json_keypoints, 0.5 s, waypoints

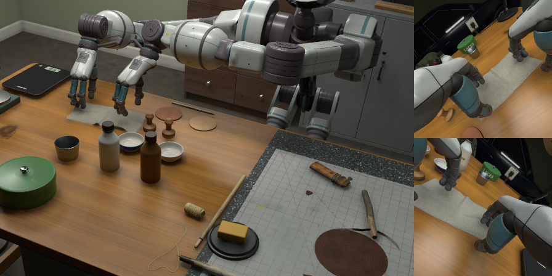R 616 -620 941, 4 1 -100, 99 12 4, 52, tips 22 23 153, 30 95 155, 6 95 154. L 613 -446 963, 4 0 -100, -99 13 -4, 66, tips 21 -15 153, 30 -101 155, 6 -101 155. Camera 1947 360 1840, -78 -31 -54, -40 91 6
{"right": {"points": [611.5, -620.5, 1060.7, 580.1, -624.2, 939.5, 651.5, -615.4, 942.1], "thumb": [21.9, 22.8, 153.1], "index": [29.8, 95.1, 154.5], "middle": [5.9, 95.3, 154.5]}, "left": {"points": [607.8, -445.5, 1082.8, 570.5, -440.1, 961.1, 655.3, -451.4, 964.7], "thumb": [21.3, -15.3, 153.0], "index": [29.8, -101.2, 154.8], "middle": [6.1, -101.4, 154.6]}}

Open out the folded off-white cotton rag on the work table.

{"right": {"points": [614.8, -619.8, 1064.0, 586.6, -624.8, 942.8, 651.7, -612.7, 945.3], "thumb": [21.4, 26.3, 153.1], "index": [29.8, 90.1, 154.5], "middle": [5.8, 90.3, 154.5]}, "left": {"points": [607.7, -445.2, 1083.3, 575.1, -440.5, 961.8, 650.5, -450.6, 965.0], "thumb": [21.3, -22.3, 153.0], "index": [29.8, -96.2, 154.8], "middle": [6.1, -96.4, 154.6]}}
